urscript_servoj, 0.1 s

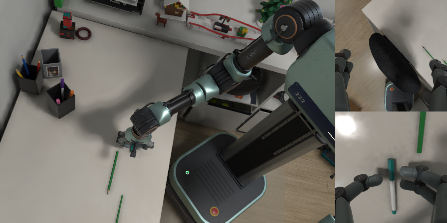R joints 8 7 83 7 -90 45, 460 -289 28, 0 0 -100, 70 -71 0, 25, tips 0 -22 130, 12 21 131, -12 21 131. L joints 48 3 88 9 -115 93, 655 238 394, 35 -9 -93, -2 -100 9, 126, tips 0 75 145, 12 -74 147, -12 -74 147. Torso joints 787. Camera 836 -48 1266, -41 -21 -89, -79 57 23
servoj([0.1310, 0.1300, 1.4451, 0.1256, -1.5736, 0.7768]) # right
rq_move(204) # right
set_thumb([0.000, -0.022, 0.130]) # right
set_index([0.012, 0.021, 0.131]) # right
set_middle([-0.012, 0.021, 0.131]) # right
servoj([0.8326, 0.0591, 1.5372, 0.1555, -2.0029, 1.6241]) # left
rq_move(0) # left
set_thumb([0.000, 0.075, 0.145]) # left
set_index([0.012, -0.074, 0.147]) # left
set_middle([-0.012, -0.074, 0.147]) # left
set_torso([0.787])

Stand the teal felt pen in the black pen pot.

servoj([0.1452, 0.1264, 1.3745, 0.1287, -1.5220, 0.7686]) # right
